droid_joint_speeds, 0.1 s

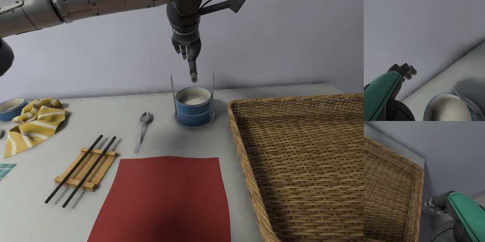R joints 126 100 -67 126 -83 94 -154, 390 -378 242, 0 0 -100, 100 1 0, 96, tips 15 -12 123, 21 106 124, 4 106 125, -13 107 122, -28 104 102. L joints -44 143 71 89 79 -76 69, 647 169 170, 0 1 -100, -95 -30 0, 96, tips 15 36 106, 21 -130 107, 5 -130 109, -13 -131 104, -31 -125 83. Torso joints 144. Base. Head 20 26. Camera 201 31 369, 70 31 -64, 33 -94 -9

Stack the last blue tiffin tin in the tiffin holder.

[0.00, 0.01, 0.00, 0.01, 0.01, 0.00, 0.00, 0.00, 0.000, 0.000, 0.000, 0.000, 0.000, 0.000, 0.000, 0.000, 0.000, 0.000, 0.000, 0.000, 0.000, 0.000, 0.000, 0.10, 0.05, 0.05, -0.11, 0.11, -0.09, -0.11, 0.00, 0.000, 0.000, 0.000, 0.000, 0.000, 0.000, 0.000, 0.000, 0.000, 0.000, 0.000, 0.000, 0.000, 0.000, 0.000, 0.000, 0.000, 0.000, 0.00, 0.00, 0.00]
